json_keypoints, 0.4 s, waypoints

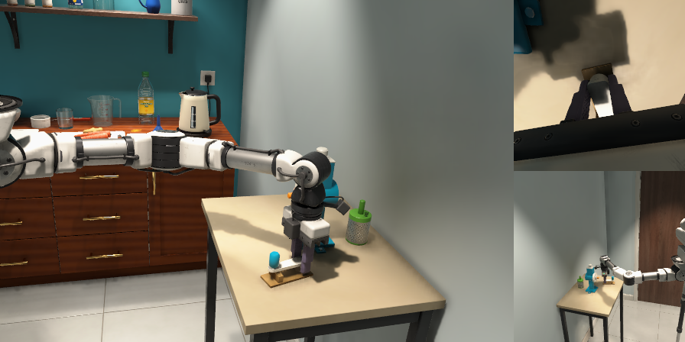R 809 -268 866, 0 0 -100, 2 -100 0, 27. Base. Camera 278 -954 1417, 47 80 -37, 87 -48 7
{"arm": {"points": [808.7, -267.2, 986.1, 808.5, -244.2, 866.0, 809.5, -290.9, 866.2]}, "base": [0.0, 0.0, 0.000]}

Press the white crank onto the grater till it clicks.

{"arm": {"points": [808.6, -267.1, 1020.9, 808.9, -257.4, 900.9, 809.3, -277.4, 900.9]}, "base": [0.1, 0.0, 0.000]}
